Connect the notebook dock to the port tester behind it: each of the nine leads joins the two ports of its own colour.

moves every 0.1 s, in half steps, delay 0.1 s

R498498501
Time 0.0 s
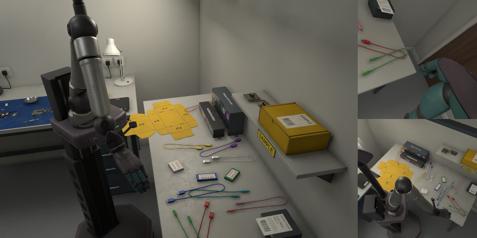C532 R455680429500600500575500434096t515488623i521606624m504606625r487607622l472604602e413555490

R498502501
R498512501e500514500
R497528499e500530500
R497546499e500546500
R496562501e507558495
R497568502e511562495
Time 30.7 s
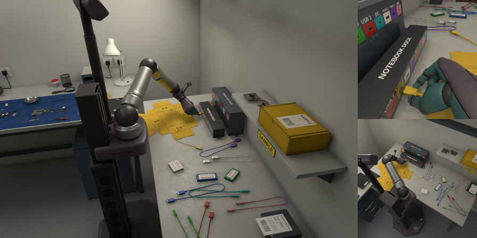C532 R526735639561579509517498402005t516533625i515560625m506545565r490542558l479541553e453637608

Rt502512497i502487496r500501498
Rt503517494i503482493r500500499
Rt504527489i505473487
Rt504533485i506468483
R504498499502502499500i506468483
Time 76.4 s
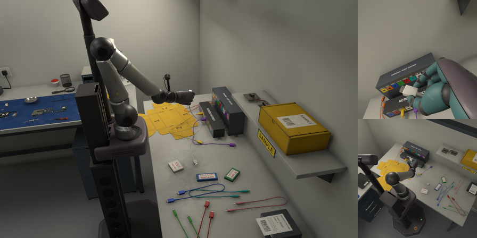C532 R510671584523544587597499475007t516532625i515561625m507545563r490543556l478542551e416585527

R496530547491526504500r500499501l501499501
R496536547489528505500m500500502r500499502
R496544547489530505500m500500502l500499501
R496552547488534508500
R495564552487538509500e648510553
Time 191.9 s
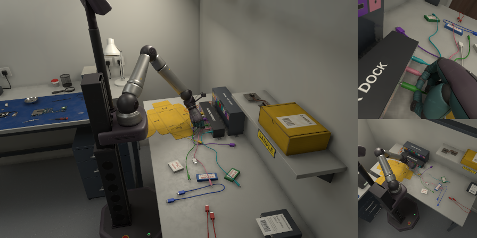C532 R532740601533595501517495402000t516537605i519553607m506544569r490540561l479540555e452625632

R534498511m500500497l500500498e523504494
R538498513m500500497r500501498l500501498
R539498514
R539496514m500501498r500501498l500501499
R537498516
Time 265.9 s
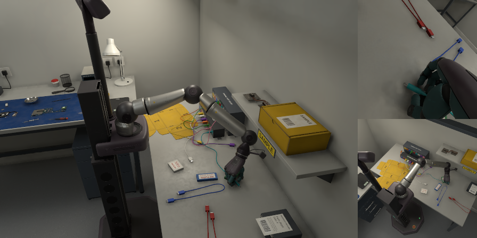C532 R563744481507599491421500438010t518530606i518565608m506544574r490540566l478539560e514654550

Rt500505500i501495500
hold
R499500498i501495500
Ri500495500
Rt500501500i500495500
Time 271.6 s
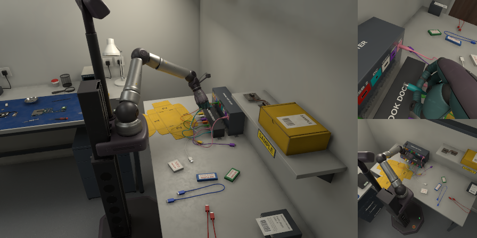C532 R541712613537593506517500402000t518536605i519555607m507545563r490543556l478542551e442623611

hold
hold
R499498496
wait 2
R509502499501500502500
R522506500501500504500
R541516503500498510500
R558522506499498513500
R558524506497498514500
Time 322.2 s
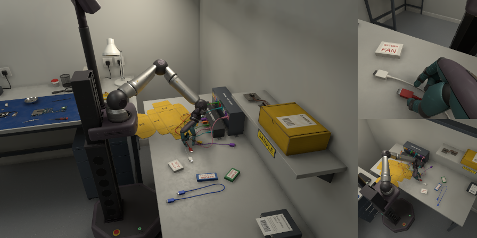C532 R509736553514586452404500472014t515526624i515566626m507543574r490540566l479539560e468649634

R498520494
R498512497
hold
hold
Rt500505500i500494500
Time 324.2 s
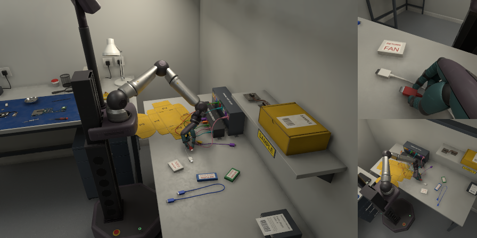C532 R509737551514586452404500471005t515531625i516559626m507544567r490540559l479540554e469649634

Rm500501498l500501499
Rr500501499l500501499
hold
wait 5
R493492505500496500500
R486480512500492500500
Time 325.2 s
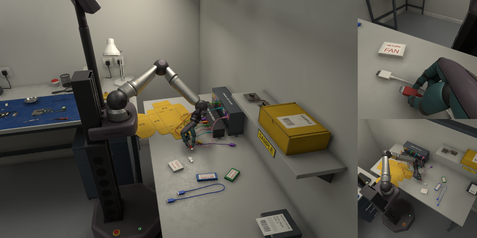C532 R509736551514586452404500471005t515531625i516559626m507545564r490541558l478541552e468648634

R475458527500482500500
R465438541500474500500
R458418555500462500500
R453408569500456500500
R455412579500452500500
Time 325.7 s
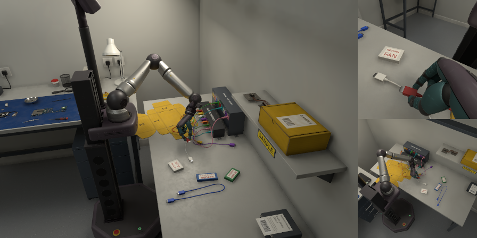C532 R504726558522586455410500457005t515531625i516559626m507545564r490541558l478541552e457641639

R461422588500450500500t501509498i501492498m500500501r499501500
R471438595500450500500t502510497i502490497
R479450600500448500500t502512497i502489497m500500499r500501499
R484460603500450500500t501508498i501491497m500500499r500501499e377456502
R486464607500450500500
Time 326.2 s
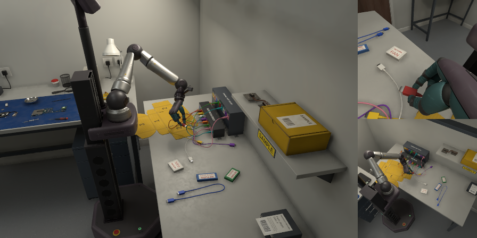C532 R498712577536586465430500429005t516532625i516559626m507545564r490542557l478541552e429627646

R488466606500448500500m500500501
R489466607500448500500r500500501
R494466604500448500500
R503468600500450500500
R527476588500452500500
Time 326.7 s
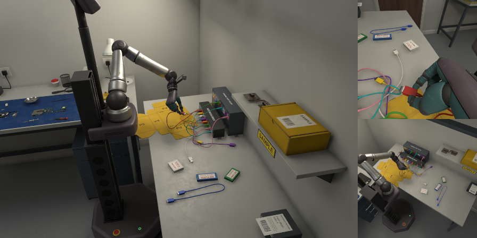C532 R497706599546586479458500409005t516532625i516559626m507545565r490543558l478541552e408620644

R553484578500454500500
R586494562500458500500
R612502550500460500500
R629508540500462500500
R637512537500462500500t501510497i502490497
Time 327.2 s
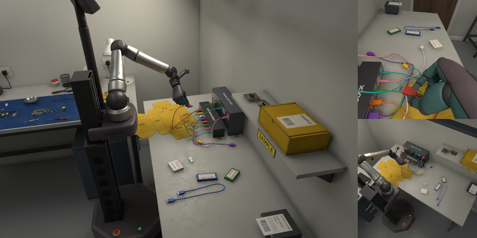C532 R510704613549587493487500401005t516532625i516559626m507545565r490543558l478541552e407619643

R639512533500462500500t501511497i502488497m500500499r500500499
R638514531500464500500t501513496i502487496l500500499
R627518527500470500500t501514496i502485495m500500498r500500498
R615522523500476500500t501515495i502484494
R595526518500484500500t501516495i503483494r500501499
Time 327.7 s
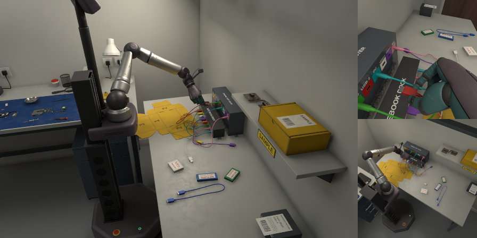C532 R537707621549587504510499400005t516532625i516559626m507545563r490542556l478541551e425624645

R571528512502490499500i503484494
R549524508502494499500
R529518504t501511497i502488496
R516510501t501507498i501492497
Rt501508498m500500501r500499501
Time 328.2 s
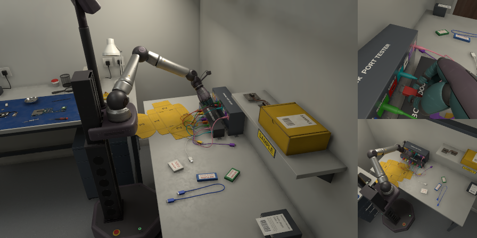C532 R549712624549587507516499401005t516532625i516559626m507545563r490543556l478541551e437630645

Rl501500501
Rm500500502
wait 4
R498496497
hold
hold
R504496499498498501500
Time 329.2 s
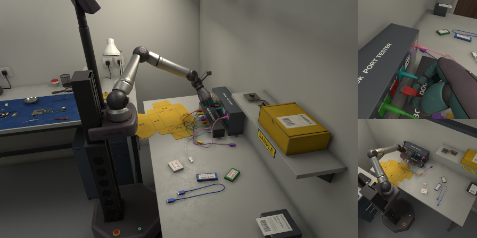C532 R550712624549587507516499401006t516531625i516559626m507545565r490542557l479541552e438631645

R510496500499496503500
R516498501
R516498501499498503500
R513498501
R510498500
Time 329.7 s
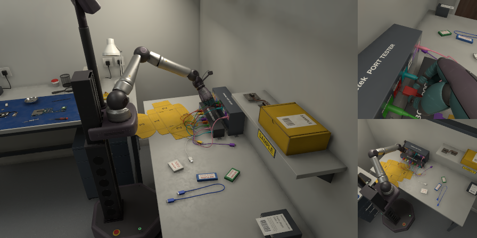C532 R552712624548588508518499402006t516531625i516559626m507545565r490542557l479541552e440631644

hold
hold
Rt502510497i501490497
Rt503512497i502489497m500500499
Rt503513496i502487496r499501499l500500499
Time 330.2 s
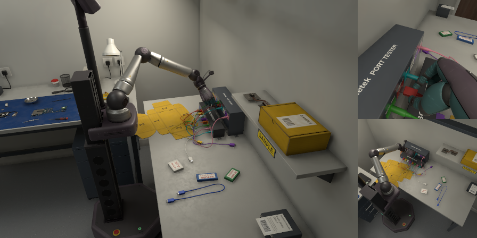C532 R553712624547588507518499402005t515532624i516559626m507545565r490542557l479541552e441631644

Rt503514496i502485495m500500498
Rt504518494i503481493
R502498499t505529488i506471486m499500500l500500501
Rt506535484i507465482
R503498501i507465481l500501500
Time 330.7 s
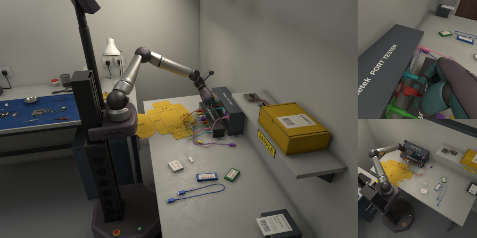C532 R553712624547588507518499402004t515533624i516559626m507545563r490543556l478541551e441631644

R504498502500502500500m500500499l500500499
R504500502501502497500
R505500504501504494500
R507502503503502491500
R507504503504502485500
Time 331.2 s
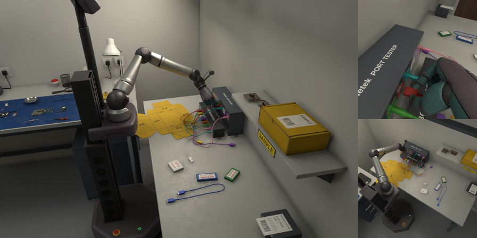C532 R554712624548588507516499401003t514533624i516558626m506545563r489543556l478542551e441632644

R506506501504502481500
R505508504506502477500
R505508504506502477500t509534484i507465481e479528522
R505506504504502478500e482526520
R507504503503500483500
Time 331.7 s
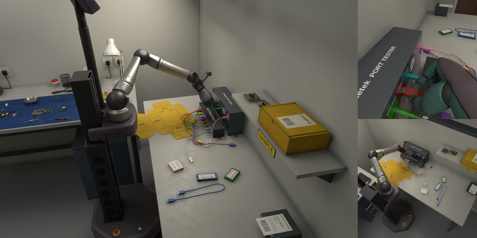C532 R554713624557581508514499401003t513534624i516559626m506545563r489543556l478541551e438636648

R508502504
hold
hold
Rt511534484
hold
R509498503500500500500
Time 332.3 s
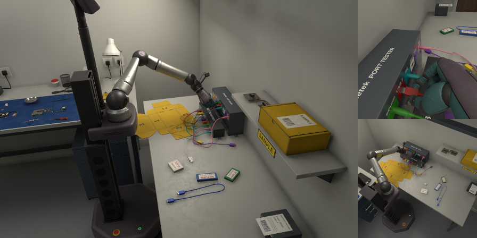C532 R554713624563577508513499401003t513534624i516559626m506545563r489543556l478541551e436638649

R511496505498500511500
R513492505497500524500
R515488504495498535500
R517484503496498539500
R518484505494498541500
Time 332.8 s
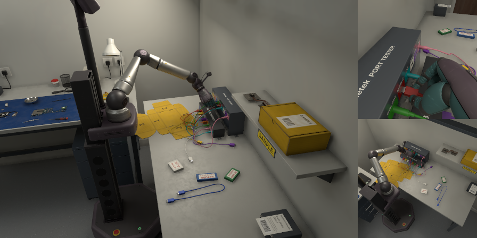C532 R554713625555583506513499401003t513534624i516558626m506545563r489543556l478541551e440635647

R518486505494498538500
R512494504497498517500
R507500503502498492500
R501508502507498471500t512534484i508466482
R499512503507498461500
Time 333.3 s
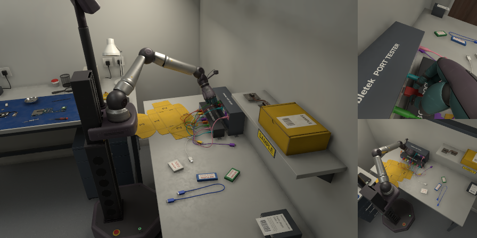C532 R554711625539592503514498401003t514534624i516558626m506545563r489543556l478541551e447632641

R501512502509500457500
R503512501508500458500
R504508499507500468500
R506504501
hold
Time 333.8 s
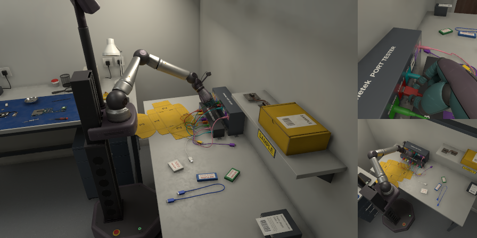C532 R554713625560580507513499401003t515533624i516558626m506545563r489543556l478541551e437637648

hold
hold
R510496500498498511500
R513492501497498524500
R516488501495500535500
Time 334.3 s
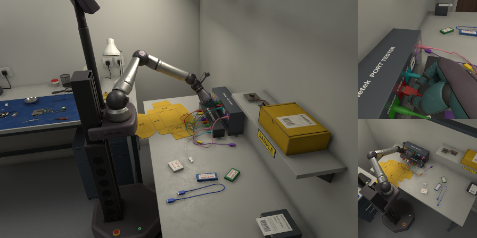C532 R554713625561579508514499401004t516533624i516558626m506545563r489543556l478541551e436637649

R517486500493500539500
R518484502494500541500
R518486502493498539500
R517490500496498529500
hold
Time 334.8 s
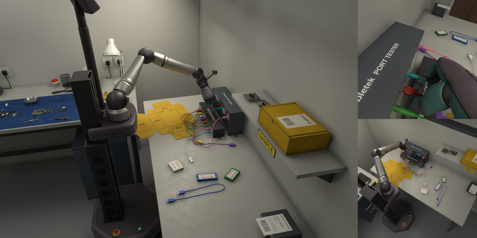C532 R554711625538592503514498401004t516533624i516558626m506545563r489543556l478541551e446632642

hold
hold
R507498500
hold
R507500500501500497500
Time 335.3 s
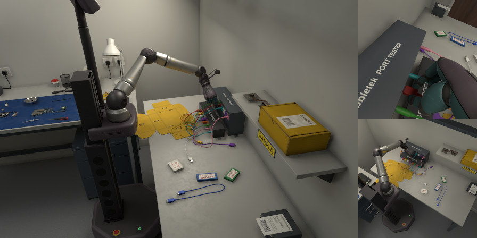C532 R555711625533594503514498401004t516533624i516558626m506545563r489543556l478541551e450632640

R506502498503500486500
R504506499505500475500
R503508498508500465500
R503508498507500464500
R505506497505500472500
